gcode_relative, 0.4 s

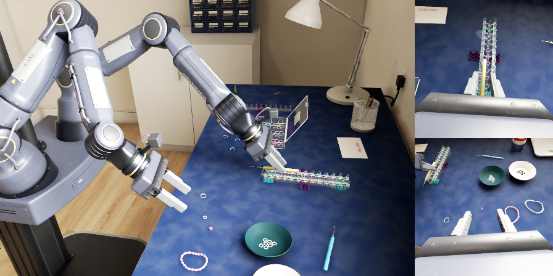R 518 -173 111, 70 10 -71, 14 -99 0, 56. L 733 85 46, 64 -2 -77, -2 -100 0, 24. Camera 762 -805 662, -23 83 -50, 97 23 -6

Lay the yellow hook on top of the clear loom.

T2 G91 G1 X-2.0 Y0.2 Z20.8 A-0.1 B-0.1 C0.3 S24.2
